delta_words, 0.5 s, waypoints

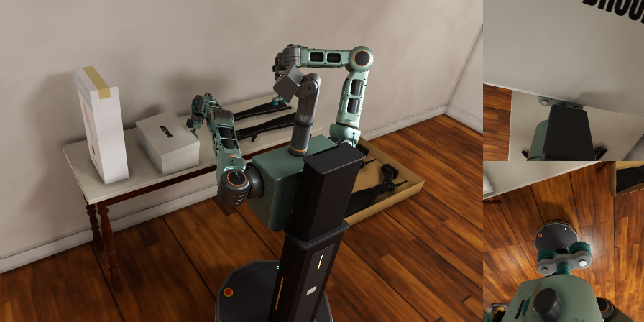R 230 831 1542, 0 100 0, 84 0 54, 40. L -158 1118 1647, -21 97 -15, -54 1 84, 40. Camera 1942, 5 60 80, 100 -8 0

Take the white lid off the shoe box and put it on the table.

R right 0 L right 4 up 58 away 2 tipaway 3 ccw 1 tipright 4
